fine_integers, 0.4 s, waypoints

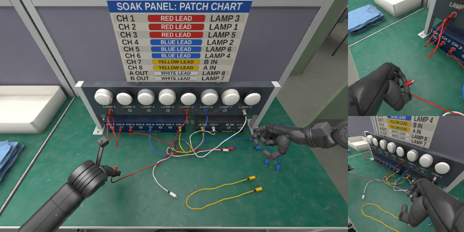R 345 -275 1028, -20 47 -86, 95 31 -6, 13, tips 17 27 106, 17 67 108, 6 43 74, -10 40 66, -21 39 60. L 334 230 878, 29 -42 -86, -28 -90 34, 1, tips 18 -35 106, 19 -56 108, 7 -46 62, -11 -44 55, -23 -42 50. Base. Head 0 47. Camera 69 1 1486, 68 0 -73, 0 -100 0
34512,-27463,102815,-15821,-21369,-3646,1286,1740,2733,10598,1720,6691,10798,631,4347,7411,-1000,3995,6597,-2118,3869,6000,33391,22954,87775,26784,-3123,4947,101,1830,-3477,10578,1854,-5592,10790,667,-4563,6203,-1053,-4365,5507,-2258,-4171,5024,0,0,0,8,8207

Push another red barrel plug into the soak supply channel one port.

34525,-27444,102807,-15852,-21318,-3632,1321,1737,2728,10599,1726,6699,10787,629,4355,7382,-1006,3985,6590,-2089,3917,5971,33410,22968,87781,26795,-3130,4947,0,1928,-4337,10155,1991,-4777,10338,669,-4565,6195,-1027,-4352,5526,-2159,-4211,5062,-28,11121,-10,4,8198
